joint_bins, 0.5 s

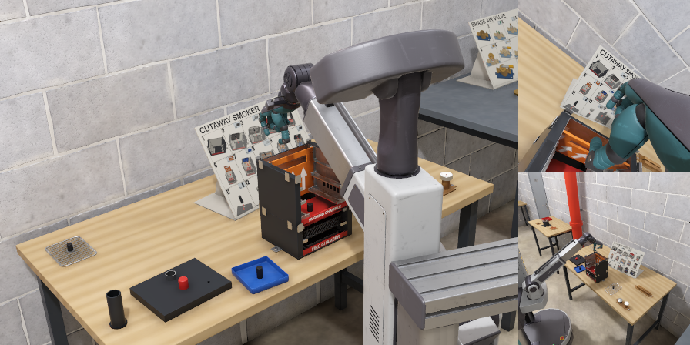R joints -11 120 193 4 -80 -7, 733 162 288, 5 -1 -100, 95 31 5, 31, tips 16 13 110, 15 82 110, 6 36 87, -9 31 78, -19 32 71. Torso joints 448. Base. Camera -898 577 959, 89 -20 -41, -24 -97 -6

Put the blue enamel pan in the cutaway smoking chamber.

102 129 127 71 113 211 45 128 135 126 129 121 126 128 128 127 128 128 127 128 128 128 128 128 128 128
